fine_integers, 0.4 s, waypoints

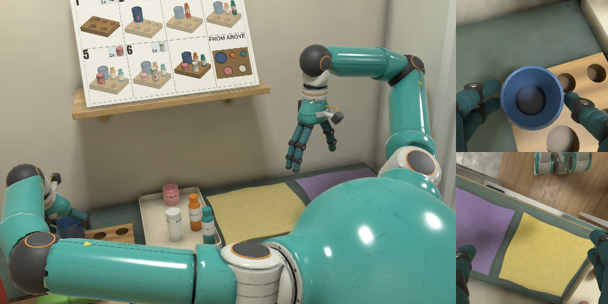R 323 -184 223, 0 0 -100, 0 100 0, 126, tips 0 -75 146, 12 74 147, -12 74 147. L 682 324 85, 38 -39 -84, -71 -71 0, 72, tips 0 45 145, 12 -44 147, -12 -44 147. Base. Camera -331 599 703, 71 -56 -42, -64 -77 -6
32298,-18416,22343,1,-31412,2,12610,0,-7487,14559,1152,7361,14675,-1151,7361,14675,68207,32362,8470,26041,-10806,7680,7211,0,4514,14539,1151,-4424,14681,-1152,-4391,14660,0,0,0

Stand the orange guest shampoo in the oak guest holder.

32299,-18416,22342,1,-31412,1,12610,0,-7487,14560,1152,7360,14675,-1152,7360,14675,68086,32065,13085,25975,-10904,7677,7270,0,4547,14539,1151,-4463,14681,-1151,-4430,14661,0,0,0
